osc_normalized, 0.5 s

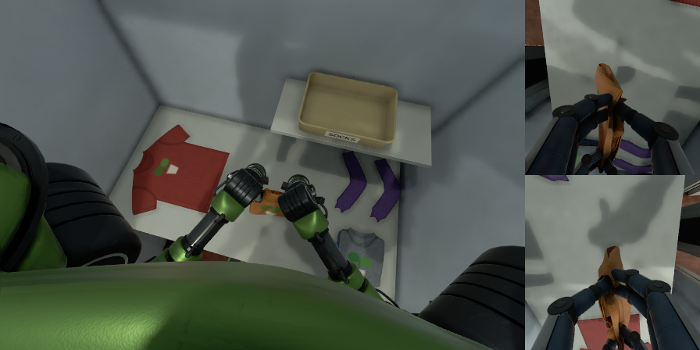R 333 -39 209, 1 5 -100, -99 13 0, 0, tips 0 -8 143, 12 6 146, -12 8 146. L 343 74 209, 0 -9 -100, 100 -1 0, 1, tips 0 11 144, 12 -8 146, -12 -8 146. Base. Camera 89 11 967, 39 7 -92, 19 -98 0

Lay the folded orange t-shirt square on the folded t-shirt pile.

[-0.007, -0.001, 0.121, 0.000, 0.000, 0.000, 1.00, 0.000, 0.000, 0.000, 0.000, 0.000, 0.000, 0.000, 0.000, 0.000, -0.004, -0.004, 0.123, 0.000, 0.000, 0.000, 1.00, 0.000, 0.000, 0.000, 0.000, 0.000, 0.000, 0.000, 0.000, 0.000, 0.000, 0.000, 0.000]
